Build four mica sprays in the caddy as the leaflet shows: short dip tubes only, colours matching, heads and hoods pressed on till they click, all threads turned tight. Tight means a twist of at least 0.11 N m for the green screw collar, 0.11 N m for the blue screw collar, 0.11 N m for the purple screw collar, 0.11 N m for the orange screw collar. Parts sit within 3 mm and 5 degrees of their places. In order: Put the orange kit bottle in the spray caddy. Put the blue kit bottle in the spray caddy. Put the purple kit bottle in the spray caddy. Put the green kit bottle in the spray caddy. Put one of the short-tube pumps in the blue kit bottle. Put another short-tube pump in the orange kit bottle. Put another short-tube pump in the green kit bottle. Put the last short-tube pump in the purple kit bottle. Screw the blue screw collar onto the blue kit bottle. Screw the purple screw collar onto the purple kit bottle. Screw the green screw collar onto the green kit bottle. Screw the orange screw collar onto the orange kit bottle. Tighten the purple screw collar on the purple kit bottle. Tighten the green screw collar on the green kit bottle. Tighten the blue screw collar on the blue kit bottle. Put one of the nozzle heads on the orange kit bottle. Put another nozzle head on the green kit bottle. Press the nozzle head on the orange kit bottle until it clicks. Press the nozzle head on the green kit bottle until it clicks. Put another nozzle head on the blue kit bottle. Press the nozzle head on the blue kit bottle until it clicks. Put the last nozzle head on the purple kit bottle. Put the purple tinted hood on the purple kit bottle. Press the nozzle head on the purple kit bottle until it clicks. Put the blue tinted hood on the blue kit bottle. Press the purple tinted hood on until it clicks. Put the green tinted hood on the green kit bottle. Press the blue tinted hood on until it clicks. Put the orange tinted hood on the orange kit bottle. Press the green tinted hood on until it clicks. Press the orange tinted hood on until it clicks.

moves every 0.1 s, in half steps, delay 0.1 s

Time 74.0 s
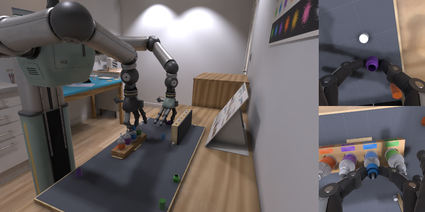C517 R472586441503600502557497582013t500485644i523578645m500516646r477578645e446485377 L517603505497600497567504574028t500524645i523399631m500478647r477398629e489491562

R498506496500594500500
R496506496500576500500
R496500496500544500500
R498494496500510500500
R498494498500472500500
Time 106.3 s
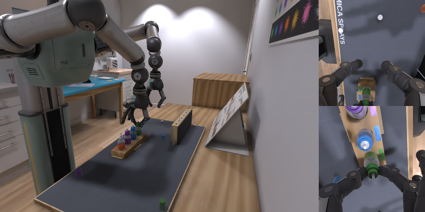C517 R478587452495600505420494559013t500485644i523578645m500516645r477577645e450478391 L496574495500600500592500461031t500525645i523398629m500477646r477400632e486470560

R496506494500610502500
R496506496500610502500e499532482
R496506496500612500500
R496506496498610500500
R496506496500610502500e502516502
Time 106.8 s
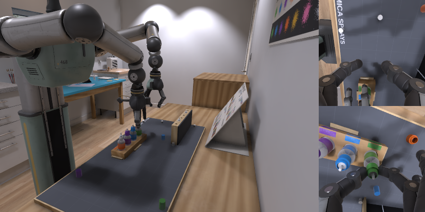C517 R478587452502600506509493599013t500485644i523578645m500516645r477577645e449487384 L496574495499600500592500461031t500525645i523398629m500477646r477400632e486470560

R496506496500610502500e502504506
R496506496500606500500
R496506496500594500500e502520504
R496506496500576502500e502526504
R496500496500544502500 Le502498498
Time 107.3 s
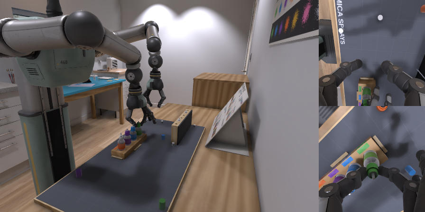C517 R477587452506600503587493549013t500485644i523578645m500516645r477577645e449490384 L496574495500600500592500461031t500525645i523398629m500477646r477400632e486470560

R498494496500512500500e500508498
R500494496500474498500
R496496498500442498500
R498496500500416498500
R498498500500398500500e498474498
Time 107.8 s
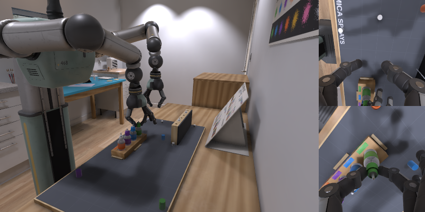C517 R477586451506600503586494551013t500485644i523577645m500516645r477577645e449491384 L496574494499600500592501461031t500525645i523398629m500477646r477400632e486470560

R500496498500392500500
R500498500500390498500
R500500500500392498500
R500498500500392498500e503472520
R498498500500392498500
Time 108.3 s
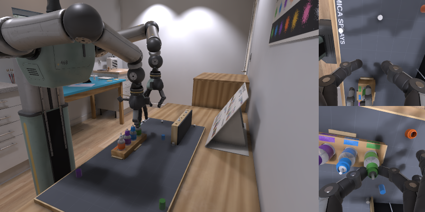C517 R477586451501600506503494600013t500485644i523577645m500516645r477577645e449485385 L496574495499600500592501461031t500525645i523398629m500477646r477400632e486470560

R498498500500392498500
R498498500500390500500e502466530
R498496502500394500500
R496498502500408498500
R496500500500426498500
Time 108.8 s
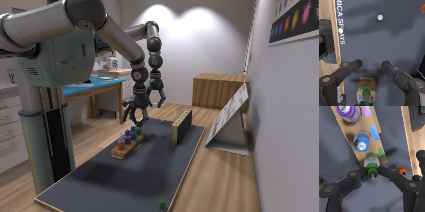C517 R478586452495600503412494546013t500485644i523577645m500516645r477577645e449474393 L496574495499600500592501461031t500525645i523398629m500477646r477400632e486470560

R496504498500458500500
R498508498500490500500
R498508498500528500500
R498506496500552500500
R498506496500540500500
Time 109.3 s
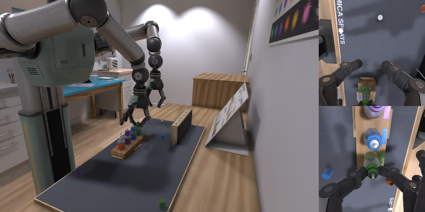C517 R478587452494600503407494535013t500485644i523577645m500516645r477577645e450476393 L496574495500600500592500461031t500525645i523398629m500477646r477400632e486470559

R498506498500516500500
hold
R496506498500502500500
R496506498500510500500e500500500
R496506496500548500500
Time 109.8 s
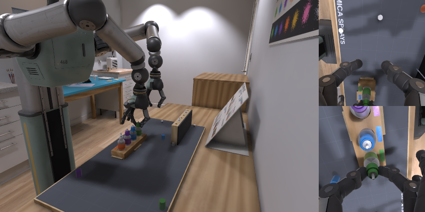C517 R478587452495600504411494546013t500485644i523577645m500516645r477577645e450477392 L496574495499600500592500461031t500525645i523398629m500477646r477400632e486470559

R496508496500590502500
R496508494500608502500
R496506494500610502500e499536476
R494508496500612502500
R494508496500612502500
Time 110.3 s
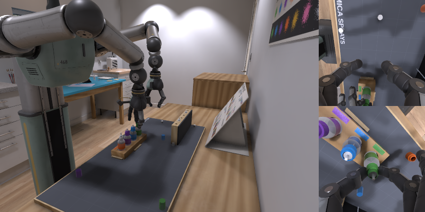C517 R478587452499600506467494594013t500485644i523577645m500516645r477577645e449482386 L496574494499600500592500461031t500525645i523398629m500477646r477400632e486470559

R496506496498612502500
R496508496498612502500e502528494
R494508496500610500500e502518502
R494508496500608500500e502506506
R496508496500596502500e505504510
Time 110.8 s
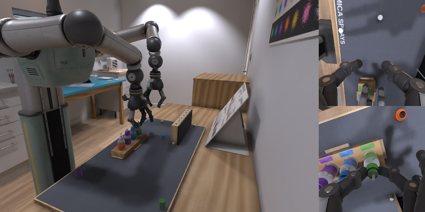C517 R477587452505600504564494576013t500485644i523577645m500516645r477577645e449489384 L496574495499600500592500461031t500525645i523398629m500477646r477400632e486470560

R496506496500576502500
R496508498500546500500
hold
hold
hold
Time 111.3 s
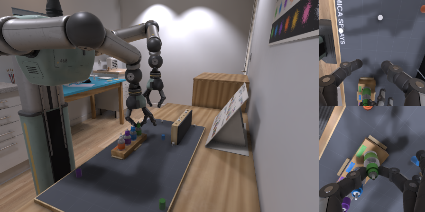C517 R477587452506600502595493531013t500485643i523577645m500516645r477577645e450490385 L496574495499600500592501461031t500525645i523398629m500477646r477400632e487469559

R498504496t500514494m500476489 L496500498500496500500t500499500m500501500r500498498
R498500496t500499500m500499500 L494502496500492500500
R496498496m500500501 L490506493500488500500
R496496496m500501500 L485508491500484500500
Rt500500499 L481510489500480500500r500498498
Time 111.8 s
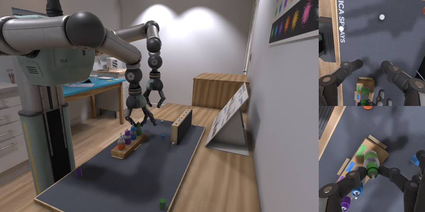C517 R477587452506600502595494531017t500483644i523577645m500518646r477577645e450490385 L495575494499600500594501467029t500524645i523398629m500478646r477401633e487470559

R498494498500502500500t500499500m500500499 L479512487500476500500
R496478500t500496500m500502499e500476506 L477516487498470500500
R496458496500498500500t500496500m500503499e496450504 L473518486498468500500r500495495
R489446479498480500500e485438481 L471518484500464500500
R479442455498460500500t500497501i500511494m500502501r500511494e472428462 L469520482500462502500
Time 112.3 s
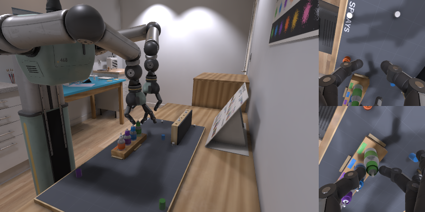C517 R477582451506600501595494531022t500480644i523577645m500520645r477577645e449484385 L490579491499600499600500491029t500524645i523398629m500478646r477403634e489472556

R470452426496436500500t500497501i500515491r500517491e461426444 L471520480500462502500e515534485
R463472408494418500500i500516491m500501501e452446431 L471522480500462502500
R460488398496408500500i500515490r500513492e443464421 L471522482500462500500
R458494394496404500500t500498500i500511492r500510492e437478415 L471520482498462500500
R456494392494404500500i500507494e433490416 L471520482498462502500
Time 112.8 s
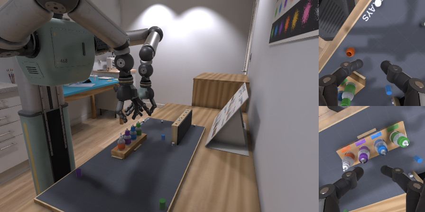C517 R468572428505600501551497586028t500477645i523597634m500522646r477596635e434467364 L482586485499600499595502530029t500524645i523398629m500478646r477402633e494480549

R456496394494404500500r500505496e429494422 L471522484500462502500
R458496394494404502500e424490428 L471520484500464502500
R458496394496402502500i500502498e418490435 L473520486500466502500
R458498394496402502500e414494439 L477516487500470500500
R458498396496404500500e415496449 L479514487498474500500
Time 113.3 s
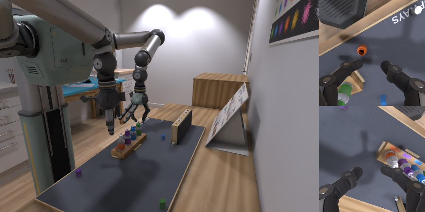C517 R456571398502600501462500593029t500475645i523601631m500522646r477602629e411465344 L474592481498600498579503561029t500524645i523398629m500478646r477402633e496485542

R460500400496408500500i500503497e415520447 L481512491498480502500
R463504410496416500500i500503497e421532452 L486508495500484502500
R472514431498436502500 L490506495500486500500
R481516457498458502500 L494504496500490500500
R493510482498480500500 L496502500
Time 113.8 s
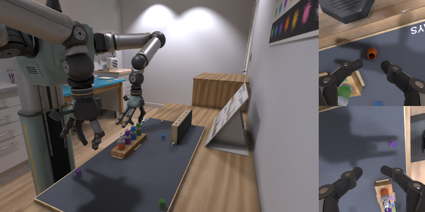C517 R448573376501600501412500547029t500475645i523601631m500522646r477602630e394469334 L471595478498600497568504573029t500524645i523398629m500478646r477402633e497487540

R498502498
hold
hold
hold
hold
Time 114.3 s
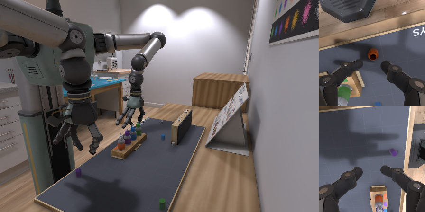C517 R447574373500600501408500539029t500475645i523600631m500522646r477602630e392470333 L470595478497600497567504574029t500524645i523398629m500478646r477402633e497487539

L500500502
R500498504 L500500504
hold
hold
hold
L496514502
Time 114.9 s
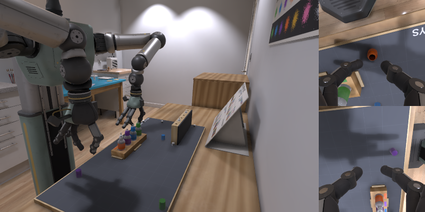C517 R447574373500600500408500539029t500475645i523600631m500522646r477602630e393470333 L471595479497600497567504574029t500524645i523398629m500478646r477402633e497487539

L496530502
L496536502
L498532502
L498520502
hold
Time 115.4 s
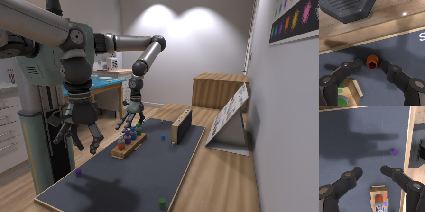C517 R447574373500600500408500539029t500475645i523600631m500522646r477602630e393470333 L470602479497600497567504574029t500524645i523398629m500478646r477402633e498493538

hold
hold
R498500500508520498500t500496500m500505500 Lt500496500m500503500
R498502502516540495500t500492500m500508500e461532480 L500500500t500495500m500504500
R496504500522552495500t500489500m500511500 Lt500495500m500504500
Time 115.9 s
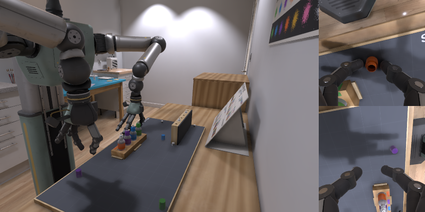C517 R447575374503600506415499552035t500473645i523600631m500526646r477602630e388473331 L470604479497600497567504574025t500522645i523398629m500480646r477402633e498494538

R496504500526560499500t500491500m500509500 L498500500t500495500m500504500
R496504500532570502500 Lt500495500m500504500
R498506502538578504500 L498496502t500495500m500504500
R496508502543580510500 L498480502t500497499m500504499r500496496
R496506502545580515500 L498460502t500494497i500502502m500511496r500498498
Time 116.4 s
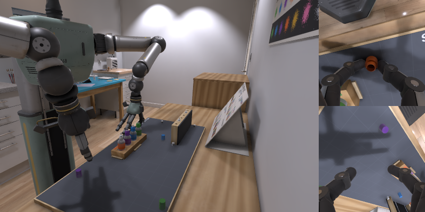C517 R447576374512595529459478589052t500464645i523600631m500534646r477602630e374483327 L470603479497600497567504574018t500517646i523398629m500482647r477402633e498494538

R496506500545578519500 L498438500t500491496i500506505m500517493r500501501e496454506
R498506502547574523500 L498422494500496500500i500507506r500504503e494446500
R498508502550570529500 L497420476500486500500t500489496i500507505m500517493r500505504e495446482
R496508502552568533500 L493426454500472500500i500506505m500516494r500505504
R498508502554566537500 L490440430502456500500i500507505r500505503
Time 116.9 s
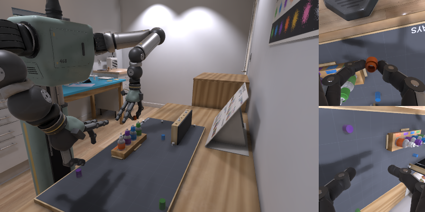C517 R446579375524577559540437567053t500464645i523600631m500534646r477602630e358494326 L470583473498600497558504581015t500517645i523406636m500484646r477408638e497479536

R496508502554560541500 L487456411502446500500i500507504r500503502
R496510502557556545500 L486472395500438500500i500505504r500503502
R498510502559554549500 L486482389498432500500i500505503r500504503e496496390
R498508504559548553500 L484488389498430502500t500490496i500506503r500503502e486494389
R496508506559542555500 L483488387498430502500i500503502r500501500e476484389
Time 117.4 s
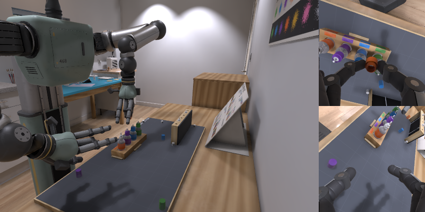C517 R446581376532554578583445505053t500464645i523600631m500534646r477602630e355498327 L467575447500600497509503600015t500516645i523413641m500484646r477412641e497476513

R496508504555534549500 L484492393498432500500i500503501r500499499e470490396
R496506504549526543500 L486498403498438500500i500503501r500497498e471504410
R498504504540520540500 L490506428498454500500i500501501
R498504504534516534500 L493512456498472500500i500503501
R498502506519508519500 L497510484498486500500
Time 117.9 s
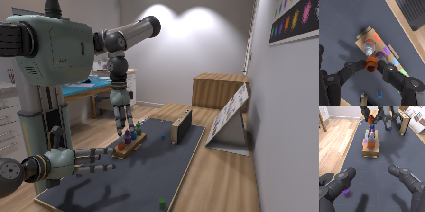C517 R446583377536530588593493465053t500464645i523600631m500534646r477602630e358503327 L464575422501600497457503590015t500516645i523417643m500484646r477415643e489475487

R498498506506502506500 Li500500499
Li500502500
L498498502
L498500502
L500510502498502498500
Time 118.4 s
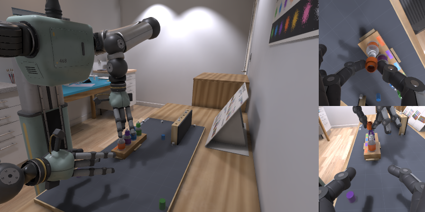C517 R446583377536527589593500463053t500464645i523600631m500534646r477602630e358505327 L464576420501600497453504588015t500516645i523422644m500484646r477414642e489477485

L500520504496500496500
L500526506496500496500
L500530504496500498500
L500528502
L498524504
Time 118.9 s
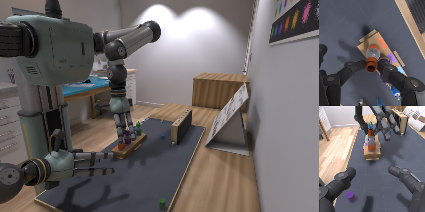C517 R446583377536527589593500463053t500464645i523600631m500534646r477602630e358505327 L464583420503600494453507588015t500516645i523422645m500484646r477414642e490480485

L498514502
hold
hold
R500498502
Lt500487495i500498500m500521491r500496498
L498502504t500478489i500496499m500534481r500495497
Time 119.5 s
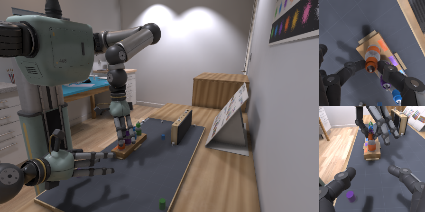C517 R446583377536527589593500463053t500464645i523600631m500534646r477602630e358505327 L464586420503600494453507588015t500516645i523422645m500484646r477414642e490483485

L498506504500504500500t500471484i500498499m500543472
L500508504500530498500t500471483i500501500m500543471r500499499
L500508502500560498500t500471484i500502501e498490498
L500508502500584500500t500472485r500502501e496480498
L500506502500600500500i500501501r500504502e494478496
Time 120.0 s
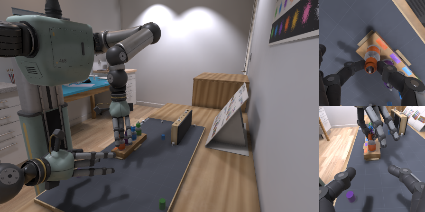C517 R446583377536527589593500463053t500464645i523600631m500534646r477602630e359505327 L464586421503600493475507596013t500515643i523421644m500484646r477411640e490482485

L500506502500606500500
L500506502500608500500i500501500r500505503
L500506502500610500500r500505502e487474487
L500506502500610498500
L498506502500608498500
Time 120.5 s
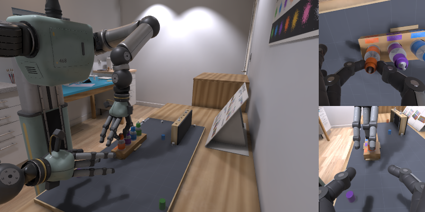C517 R446583377536527589593500463053t500464645i523600631m500534646r477602630e359505327 L464586420495600494566508574013t500515643i523422645m500484646r477417643e488474484

L498506502500610500500r500504502e476476471
L498508502500610500500
L498506502500610498500
L498506504500610498500e476490469
L498508504500610500500e485504475
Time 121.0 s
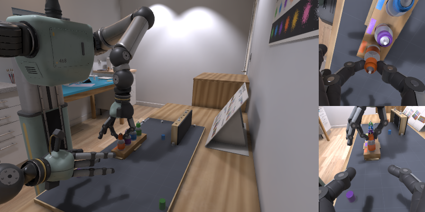C517 R446583377536527589593500463053t500464645i523600631m500534646r477602630e359505327 L464587420493600501596507472013t500515643i523422645m500484646r477422645e480466476

L498508504500610500500e493516480
L496506504500606498500e491512480
L498506504500594498500e493514482
L498506504500574498500e499516490
L498500504500542500500e504514498
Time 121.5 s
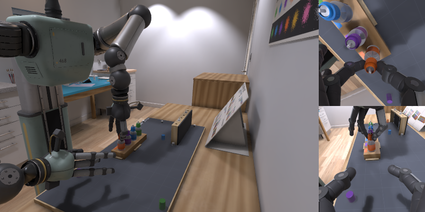C517 R446583377536527589593500463053t500464645i523600631m500534646r477602630e359505327 L464587420496600506540507409013t500515643i523422645m500484646r477423645e479467473

L498494506500510500500e506512504
L500494504500474500500e513516509
L500494502500442500500
L500496502500416500500
L500498504500400500500
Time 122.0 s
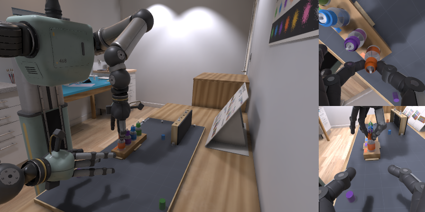C517 R446583377536527589593500463053t500464645i523600631m500534646r477602630e358505327 L464586420496600506551507414013t500515644i523422645m500484646r477423645e483473477

L500500504500394500500
L500500504500392500500e521532525
L500498504500392500500
L498498504500392502500e515522521
L498498504500394502500
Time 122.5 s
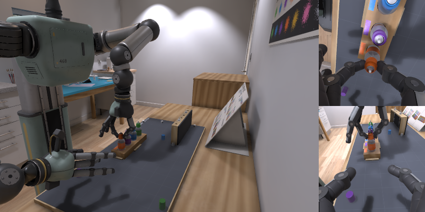C517 R446583377536527589593500463053t500464645i523600631m500534646r477602630e358505327 L464586420493600500599507488013t500515644i523422645m500484646r477423645e489480483

L500498504500392500500
L498500504500392500500e511528515
L498500504500392500500
L498498504500392500500
L496498502500392502500e500516498
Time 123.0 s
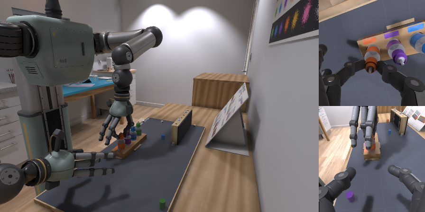C517 R446583377536527589593500463053t500464645i523600631m500534646r477602630e358505327 L464586420496600494562507578013t500515644i523422645m500484646r477423645e492487488

L496498502500392502500e495494490
L498498504500394500500
L498498502500408500500e493494486
L496500502500428500500e491484482
L498504502500458500500
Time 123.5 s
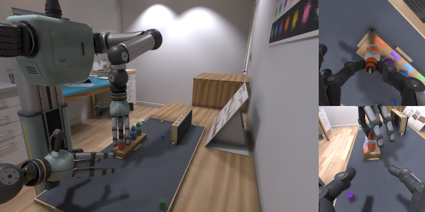C517 R446583377536527589593500463053t500464645i523600631m500534646r477602630e358505327 L464586421503600494470507595013t500515644i523422645m500484646r477423645e491488487

L498510504500490500500
L500508504500528500500
L500506504500560500500
L500508502500586500500e500482504
L500506502500602500500e498474502
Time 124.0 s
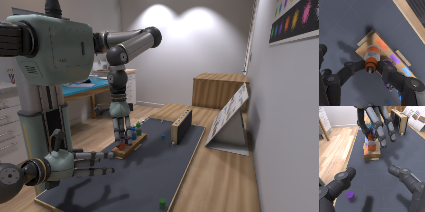C517 R446583377536527589593500463053t500464645i523600631m500534646r477602630e359505327 L464587421503600493473507596013t500515644i523422645m500484646r477423645e491487486

L500506502500610500500
L500506502500610500500
L500506502500610500500
L500506502500610500500
L498506502500612500500
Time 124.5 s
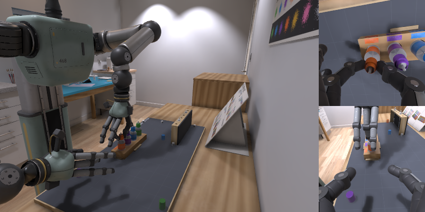C517 R446583377536527589593500463053t500464645i523600631m500534646r477602630e359505327 L464587420495600495573507568013t500515644i523422645m500484645r477423645e489479485

L498506502500612498500
L498506502500610498500
L498508502500610500500t500473485m500544470e474474467
L498506502500610500500e470470466
L498506504500610500500
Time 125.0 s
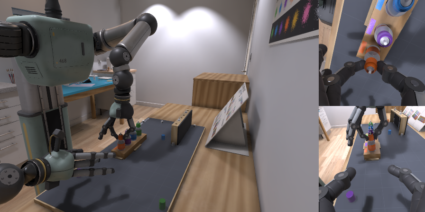C517 R446583377536527589593500463053t500464645i523600631m500534646r477602630e358505327 L464587420493600501598507482013t500515644i523422645m500484645r477423645e485472480

L498508504500610500500e474484469
L496506504500606500500e483496475
L498506504500594500500e493508484
L498506504500576500500
L498500504500546498500
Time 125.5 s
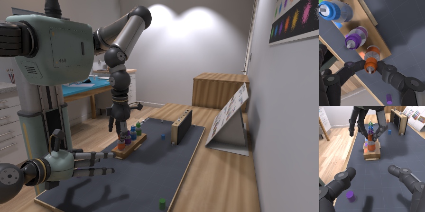C517 R446583377536527589593500463053t500464645i523600631m500534646r477602630e359505327 L464587420497600507535508407013t500515644i523422645m500484645r477423645e479468473

L498494504500512498500
L498494504500474500500
L500494504498440502500
L502498504498414502500
L502498504500400500500
